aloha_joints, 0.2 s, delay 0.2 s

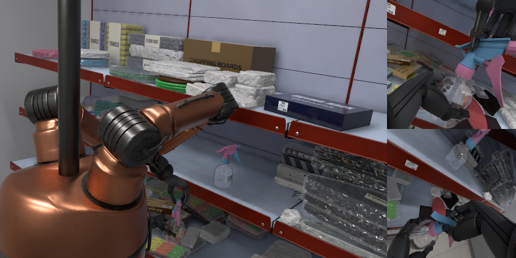R joints 2 75 28 122 65 -84 -17, 380 -38 1135, 1 -1 -100, 73 -68 1, 5, tips 14 32 103, 20 49 105, 4 50 104, -10 51 102. L joints 29 109 9 102 -40 -84 32, 379 -46 1028, 43 -85 -31, -89 -46 4, 61, tips 13 -2 104, 17 -76 105, 3 -77 105, -11 -77 102. Torso joints 487. Camera -484 -770 1720, 75 60 -27, 64 -76 10
[0.511, 1.909, 0.157, 1.784, -0.701, -1.465, 0.551, 0.76, 0.013, -0.002, 0.104, 0.017, -0.076, 0.105, 0.003, -0.077, 0.105, -0.011, -0.077, 0.102, 0.031, 1.311, 0.485, 2.132, 1.130, -1.462, -0.289, 0.06, 0.014, 0.032, 0.103, 0.020, 0.049, 0.105, 0.004, 0.050, 0.104, -0.010, 0.051, 0.102, 0.487]

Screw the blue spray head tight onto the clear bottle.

[0.511, 1.912, 0.156, 1.781, -0.704, -1.471, 0.549, 0.58, 0.012, -0.034, 0.100, 0.017, -0.057, 0.105, 0.003, -0.066, 0.104, -0.010, -0.071, 0.102, 0.029, 1.418, 0.600, 1.810, 1.605, -1.596, 0.085, 0.00, 0.015, 0.055, 0.091, 0.017, 0.035, 0.098, 0.004, 0.043, 0.100, -0.010, 0.047, 0.101, 0.487]
